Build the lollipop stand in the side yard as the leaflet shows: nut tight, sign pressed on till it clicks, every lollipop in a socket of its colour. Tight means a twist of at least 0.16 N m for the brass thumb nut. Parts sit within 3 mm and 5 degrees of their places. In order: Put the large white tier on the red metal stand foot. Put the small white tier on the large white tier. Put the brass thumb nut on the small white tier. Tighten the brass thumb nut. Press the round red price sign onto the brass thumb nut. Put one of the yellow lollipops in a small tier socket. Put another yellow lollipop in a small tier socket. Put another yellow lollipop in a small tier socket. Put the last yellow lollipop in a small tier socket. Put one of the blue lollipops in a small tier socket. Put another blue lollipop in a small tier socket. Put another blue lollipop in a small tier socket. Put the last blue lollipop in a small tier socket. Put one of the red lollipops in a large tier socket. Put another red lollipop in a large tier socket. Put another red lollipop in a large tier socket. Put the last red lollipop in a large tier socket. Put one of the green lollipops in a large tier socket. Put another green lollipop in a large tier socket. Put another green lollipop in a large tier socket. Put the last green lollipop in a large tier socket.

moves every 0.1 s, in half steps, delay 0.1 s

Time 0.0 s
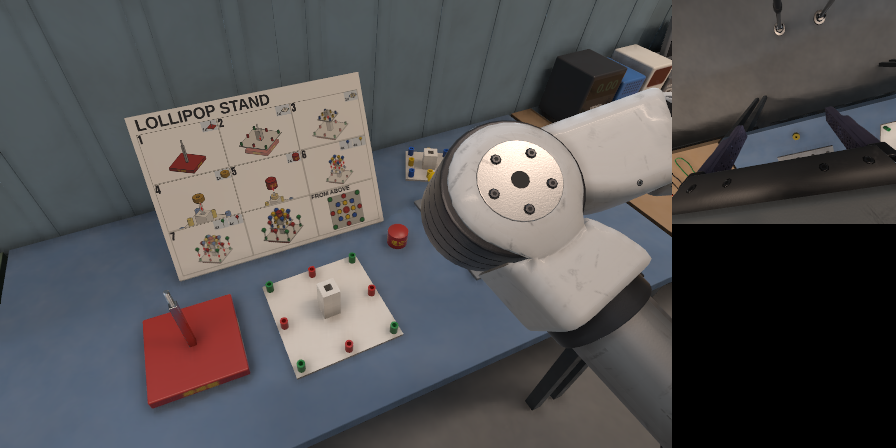C546 R614604315500600500406500466110e526552304

hold
R488494504500498500500
R469486509500494500500
R437488520500488500500
R406500529500478500491
R384516536500468500500
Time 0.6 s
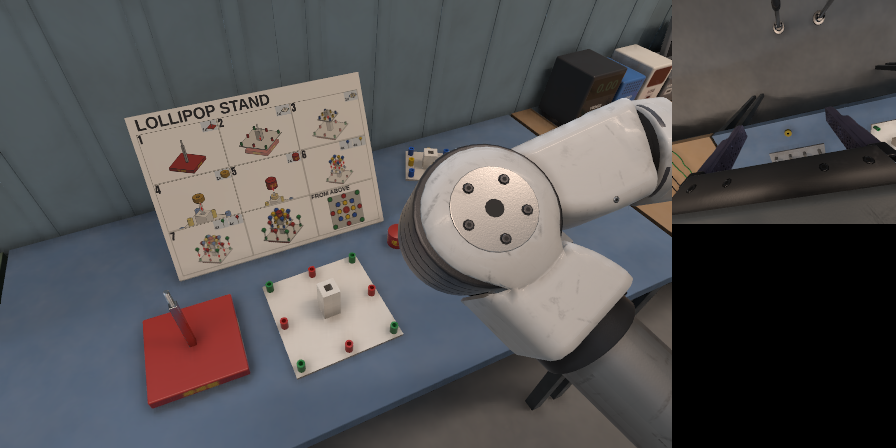C546 R606602317500600500408500461103e521553300

R376526539500460500487
R373530538498452501500
R373534538500448503485
R373536538501444502500
R376538539501440502485
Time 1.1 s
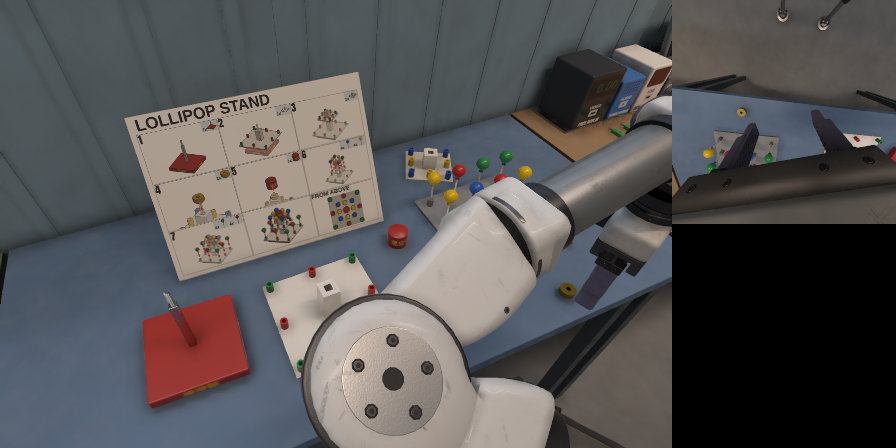C546 R578608325501600499427500432074e503563277

R376538539501438502500
R376538539500438503492
R376540539501438502500
R378540538501438502500
R378540538501440502500
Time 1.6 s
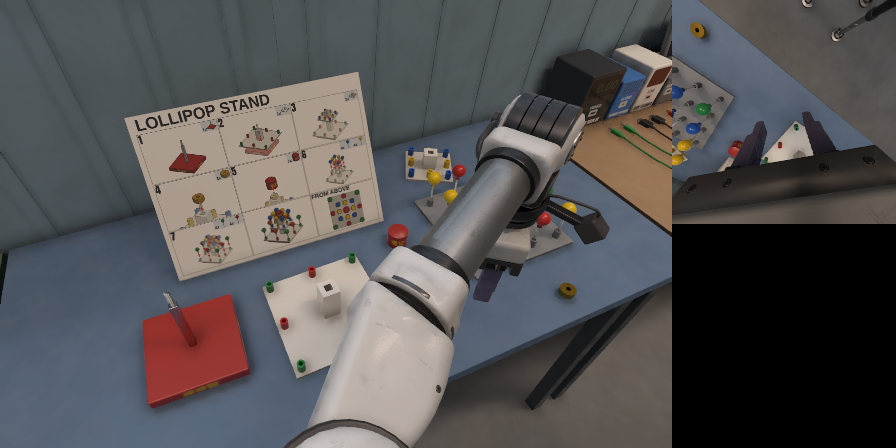C546 R543619335501600500477500403051e497569260

R376540539501444502500
R376542539501448502500
R378542538501452502500
R381542538501458502500
R382542540500464503500
